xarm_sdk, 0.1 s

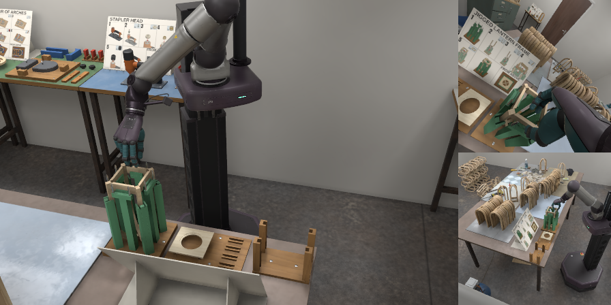R 337 -324 301, 2 -1 -100, 83 -55 2, 32, tips 15 23 124, 24 70 125, 6 71 125, -10 40 61, -21 39 55. Base. Camera 1538 -387 1086, -80 24 -55, 30 95 -2
arm.set_servo_cartesian([337.5, -323.5, 301.1, 178.7, -0.5, 56.3])
arm.set_gripper_position(284)
arm.move_thumb(14.8, 23.2, 124.3)
arm.move_index(23.7, 70.2, 125.5)
arm.move_middle(5.9, 70.5, 125.4)
arm.move_ring(-9.8, 40.3, 60.6)
arm.move_little(-21.3, 39.3, 55.1)
base.move(0.0, 0.0, 0.0)

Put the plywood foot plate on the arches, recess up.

arm.set_servo_cartesian([364.3, -275.9, 328.7, 179.2, -0.2, 56.4])
arm.set_gripper_position(299)
arm.move_thumb(14.9, 22.1, 124.3)
arm.move_index(23.6, 70.8, 125.5)
arm.move_middle(5.8, 71.3, 125.4)
arm.move_ring(-10.1, 40.4, 61.9)
arm.move_little(-21.3, 39.4, 56.1)
base.move(0.2, 0.0, 0.0)
